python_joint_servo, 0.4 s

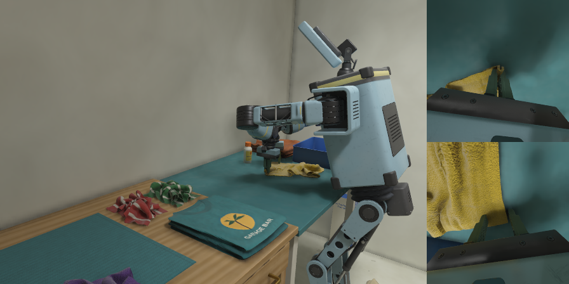R joints 81 32 -82 89 -111 87 -56, 480 -173 817, -8 -4 -100, 92 39 -9, 45. L joints 100 17 -109 100 78 -70 -3, 411 36 832, 0 0 -100, 100 1 0, 5. Torso joints 467. Base. Camera -391 1504 1381, 60 -76 -24, -78 -62 2
right.servo_j([1.419, 0.561, -1.429, 1.561, -1.931, 1.526, -0.978])
right.gripper.move(0.045)
left.servo_j([1.752, 0.293, -1.906, 1.744, 1.354, -1.229, -0.045])
left.gripper.move(0.005)
torso.move(0.467)
base.move(0.000, 0.000, 0.000)

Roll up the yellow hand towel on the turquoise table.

right.servo_j([1.413, 0.561, -1.432, 1.557, -1.938, 1.517, -0.979])
left.gripper.move(0.004)
